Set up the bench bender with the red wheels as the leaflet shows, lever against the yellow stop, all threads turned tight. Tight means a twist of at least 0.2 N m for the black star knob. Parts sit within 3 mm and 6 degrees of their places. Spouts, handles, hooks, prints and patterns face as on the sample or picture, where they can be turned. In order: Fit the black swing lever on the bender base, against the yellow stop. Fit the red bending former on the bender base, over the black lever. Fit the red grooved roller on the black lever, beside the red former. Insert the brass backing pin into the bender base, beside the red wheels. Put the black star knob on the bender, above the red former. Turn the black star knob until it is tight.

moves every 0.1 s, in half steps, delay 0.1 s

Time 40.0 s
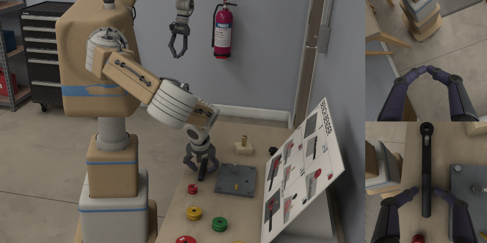C526 R521679534509589544598500481032t500475645i500525646e495588458 L497632704487597479414499551000t500509645i500495646e451542715

hold
R498500502502500500500
R500496514508498499500
R501492526514498498500
R500492530517498496500
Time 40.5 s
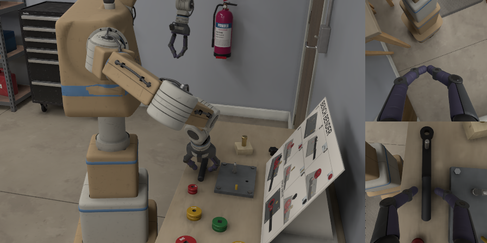C526 R522678537509587548598500482034t500474645i500526646e495588458 L497632704487597479414499551000t500509645i500495646e451542715

R503492529517498496500
R500496516
R498498504504500498500
hold
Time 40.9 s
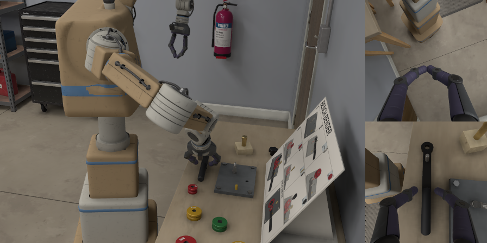C526 R522677542510583556598500483034t500474645i500526646e494590458 L497632704487597479414499551000t500509645i500495646e451542715

hold
R498504496502498500500
R499508492
R497510494
